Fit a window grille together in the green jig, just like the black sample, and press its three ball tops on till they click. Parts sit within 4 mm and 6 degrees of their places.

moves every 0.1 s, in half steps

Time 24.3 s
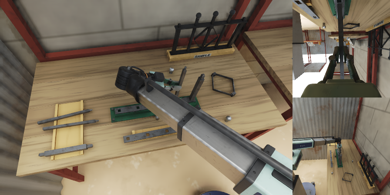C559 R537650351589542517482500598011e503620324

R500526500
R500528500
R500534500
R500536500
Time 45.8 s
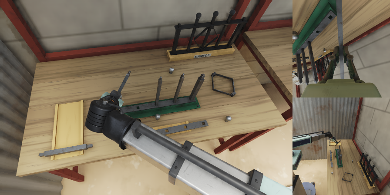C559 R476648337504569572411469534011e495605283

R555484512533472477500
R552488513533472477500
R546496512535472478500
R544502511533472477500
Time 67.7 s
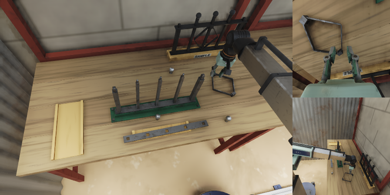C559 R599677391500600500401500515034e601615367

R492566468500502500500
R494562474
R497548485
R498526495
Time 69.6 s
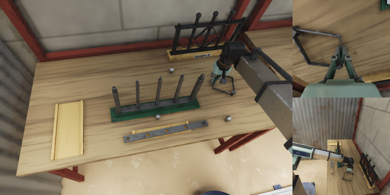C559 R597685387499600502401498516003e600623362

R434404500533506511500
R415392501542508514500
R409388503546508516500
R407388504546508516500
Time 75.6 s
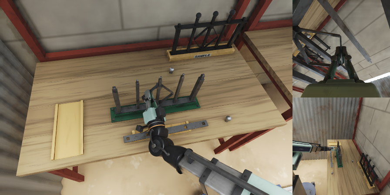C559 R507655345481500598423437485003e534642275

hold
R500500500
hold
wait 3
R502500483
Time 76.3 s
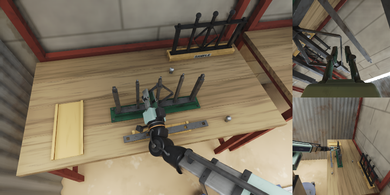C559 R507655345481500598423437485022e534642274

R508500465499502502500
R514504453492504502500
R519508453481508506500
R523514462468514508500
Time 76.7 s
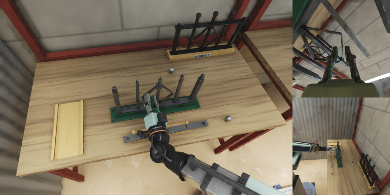C559 R509655338483504598424436489022e536641269

R524518472461518508532
R525520479458518511500
R524520481456518510500
R526520482455518512500
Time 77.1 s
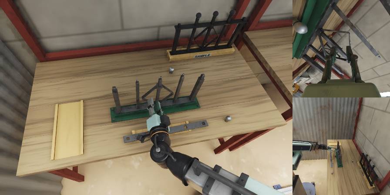C559 R514659334492526596428432513040e536632266

R526518482455520512500
R526520482455520512500
R525520479455520512500
R525520479455518512500
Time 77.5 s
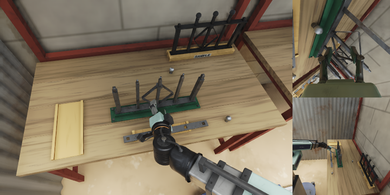C559 R518662331500550587436434538054e536624267

R525518479455520512500
R524518481455520512500
R524518481455520512500
R525520479455518512500
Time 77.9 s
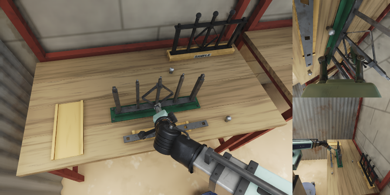C559 R522665328505571570446443561054e537617272

R525518479456518510500
R525518479456518510500
R525518479456520510500
R525518479455520512500
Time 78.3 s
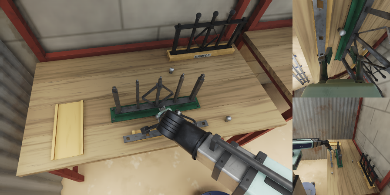C559 R527668324507587549456458580054e540612279

R523518479455520512500
R522516480457520513500
R522516480458518511500
R522514480460518510500
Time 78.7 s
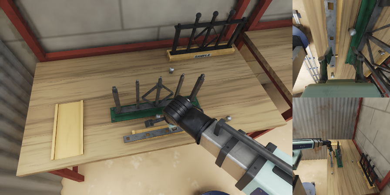C559 R531671321505597525469478592054e543610288

R521514482463516509500
R517512486468514508500
R513510489474510506500
R508506493482506504500
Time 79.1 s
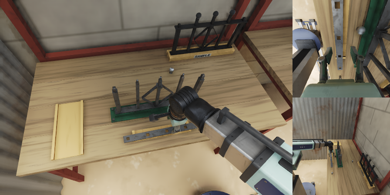C559 R534673318501600505477495597054e547610295

R506504494487504502500
hold
R501500498497502501500
hold
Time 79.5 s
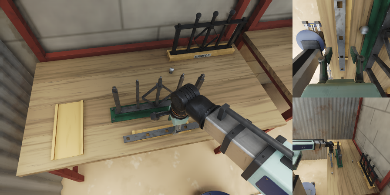C559 R534674317500600500479500598054e548611298

hold
R496514500
R488530498
R478554495
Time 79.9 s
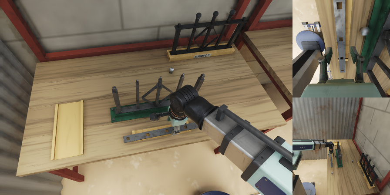C559 R533676317500600500480500598054e548612298

R471568491
R474566493
R484550496
R496528500
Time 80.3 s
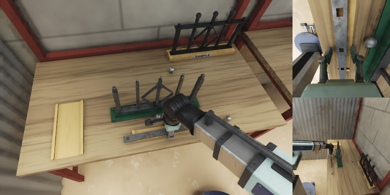C559 R530687316500600500479500598054e544621297

R500512500
hold
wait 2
R500500500498502499460
R500500500498502499460
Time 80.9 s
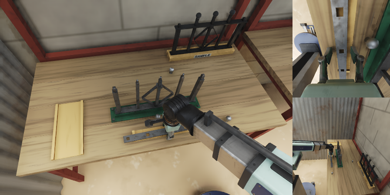C559 R530687316500600500480500598054e544622297

R500500500500500500460
R500500500500500500460
R501500498500500500490
R500500500500500500490
R500500500500500500490
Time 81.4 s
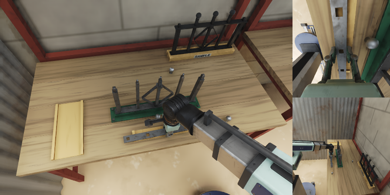C559 R530687316500600499480501598029e544622298

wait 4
R500486500
R499468502
R497436510
R494408519
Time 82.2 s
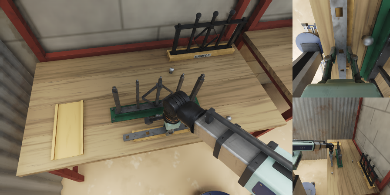C559 R529681317500600499480501598029e543619298

R492386532
R490376538
R489374542
R489374542
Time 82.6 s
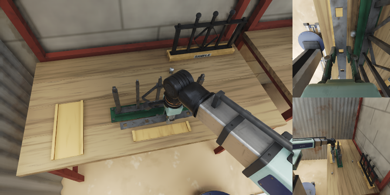C559 R528661323500600499480501598029e542603303

R488374543
R489372542
R488374543
R489374542
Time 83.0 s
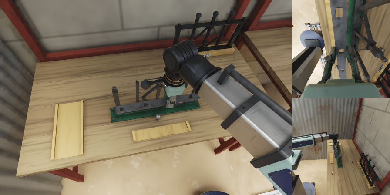C559 R525640331500600499480501598029e540585310

R488376543
R487382545502502501500
R478416556
R471456566
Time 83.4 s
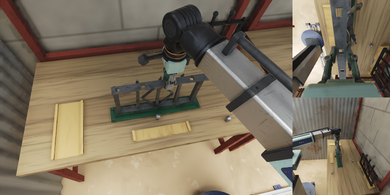C559 R523622339500600500481500598029e537569317

R468494567500502500500
R471512557
R482512533
R491506516
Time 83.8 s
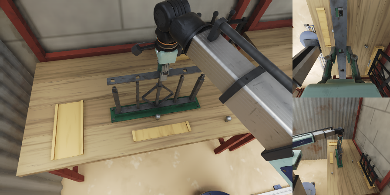C559 R518624348500600500481500598029e532569327

hold
hold
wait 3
R499504497
R499514497
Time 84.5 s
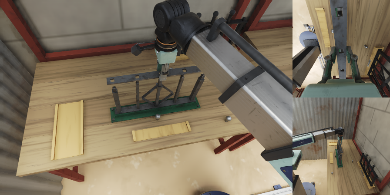C559 R518624348500600500481500598029e532569327

R498522499
R500526500
R500526500
R500528500
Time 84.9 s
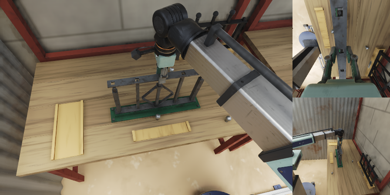C559 R518629348500600500481500598029e532573327

R500528500
R500528500
R500530500
R501532498
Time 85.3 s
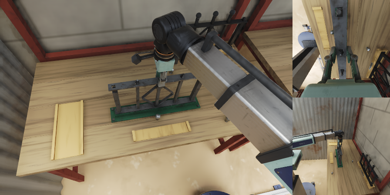C559 R518634348500600500481500598029e532578327

R501530498
R501522498
R500512500
hold
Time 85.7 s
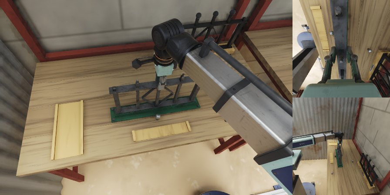C559 R518639348500600500482500598029e532582327

hold
hold
R500502500500500500519
hold
hold
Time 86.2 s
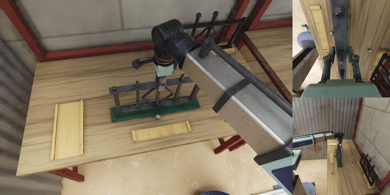C559 R518639348500600500482500598045e532582327

hold
hold
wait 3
R500488500
R500476500
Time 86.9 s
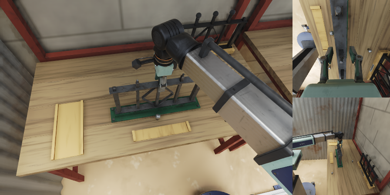C559 R518638348500600500482500598048e532582327

R503452499500502500500
R506434497502504501500
R519428490501514503500
R534436480502524505500
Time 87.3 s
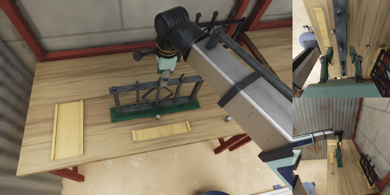C559 R520628347499600501486499599048e533574326

R552448472502534508500
R562458466504542509500
R563468464504546509500
R558480466504548509500
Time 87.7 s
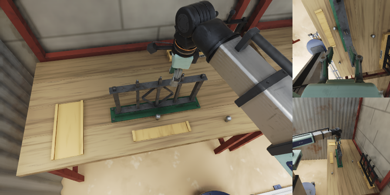C559 R530621341494600504510497599048e544568319

R548496467506548510500
R535516469506548510500
R518540471506548510500
R505560475504548509500
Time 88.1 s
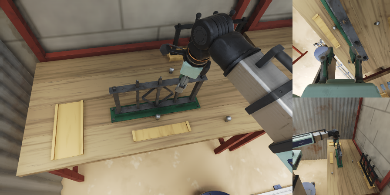C559 R535624336490599509538495592048e553569310

R491582479504548509500
R479600480504548509500
R469614481504548509500
R466620483506548510500
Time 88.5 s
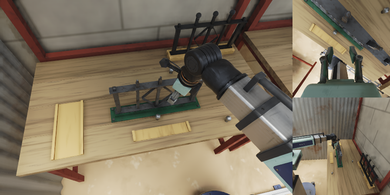C559 R532641333488598515563496578048e552583304

R464622483506548510500
R464622483506546510500
R467612484504544509500
R469602485504540509500
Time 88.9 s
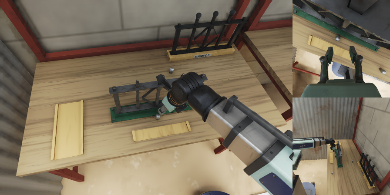C559 R526662330488597521581498558048e547600299

R476584489503534506500
R480568491503526506500
R485546494503518504500
R491530495501512503500
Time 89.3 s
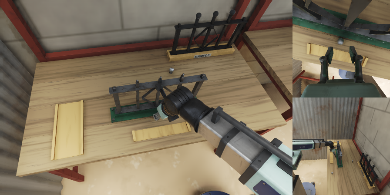C559 R522673329488596525589500545048e544611296

R495516497
hold
hold
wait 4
R497512505
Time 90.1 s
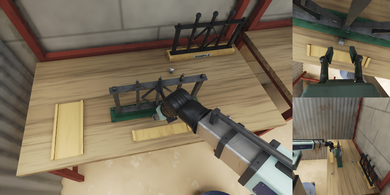C559 R522674329488596525590500543048e543613295

R493526512
R487548523
R486560526
R488558521
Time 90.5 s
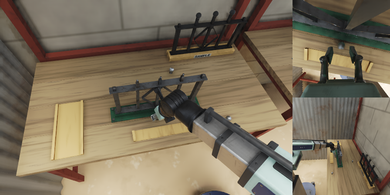C559 R520681332488596525590500543048e541619299

R493544512
hold
R499510502
hold
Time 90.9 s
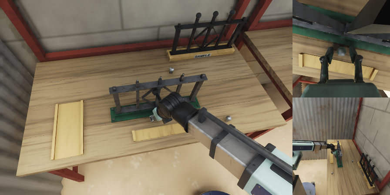C559 R519686333488596525590500543048e540623300

hold
hold
R500500500500500500460
R500500500500500500460
R500500500500500500460
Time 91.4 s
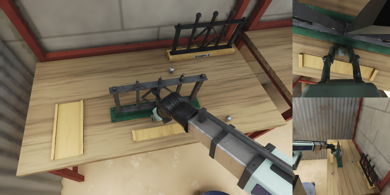C559 R519686333488596525590500543027e540624300

R500500500500500500463
hold
hold
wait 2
R500488500
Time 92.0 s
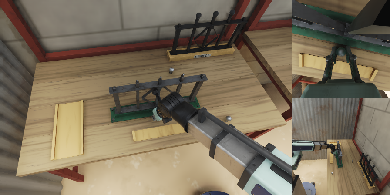C559 R519686333488596525590500543024e540624300

R500470500500498500500
R499440497500492500500
R497412496500482500500
R494386494500470500500
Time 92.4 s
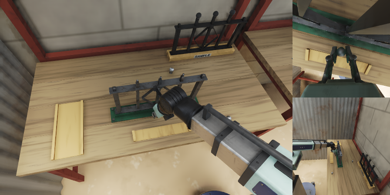C559 R519676333487596524587500549024e541617300

R492370493500458500500
R490364492500452500500
R491362491500450500500
R489366494500450500500
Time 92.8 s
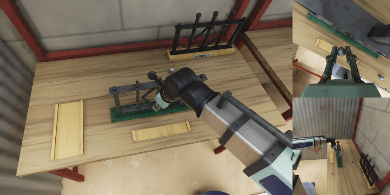C559 R518653331481596519571500571024e543598300

R488372498500450500500
R483384502500450500500
R477396505499450502500
R471410511499450502500
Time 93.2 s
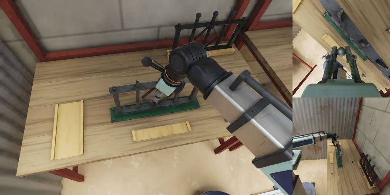C559 R515633332476596513548500588024e543581303

R465422517500450500500
R460438524500450500500
R455450528500450500500
R450462532500450500500
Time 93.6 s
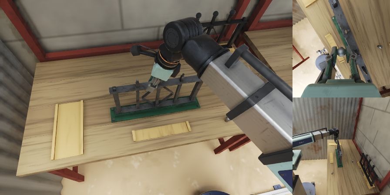C559 R508623336473596505520500598024e538571311

R449468534500452500500
R451476535500454500500
R455480532499460502500
R462484527499466502500
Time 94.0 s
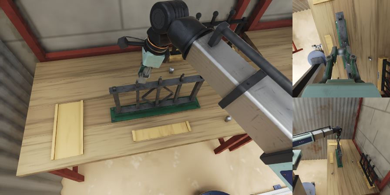C559 R500618341473596498494500600024e530567321

R471486520499472502500
R479490514502480501500
R486492508502488501500
R493496505500494500500
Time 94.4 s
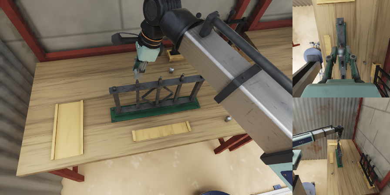C559 R496617344473596495482500598024e526565326

hold
hold
hold
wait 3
R500510500
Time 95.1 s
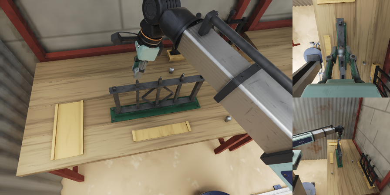C559 R496617344473596495482500598024e526565327

R500520500
R500534500502498501500
R500538500
R500534500
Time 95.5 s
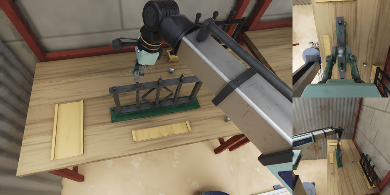C559 R496622344473596495481499598024e526569326

R500524500
hold
hold
hold
R500510500
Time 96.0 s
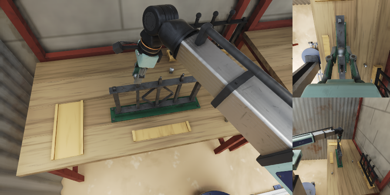C559 R496624344473596495481499598024e526572326

R500518500
R500522500
R500518500
hold
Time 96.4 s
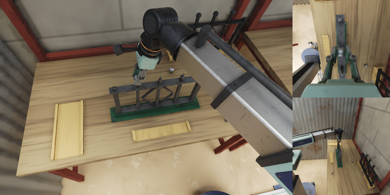C559 R496626344472596495481499598025e526573326

R499512502
R499502502
R497490501
R498480499
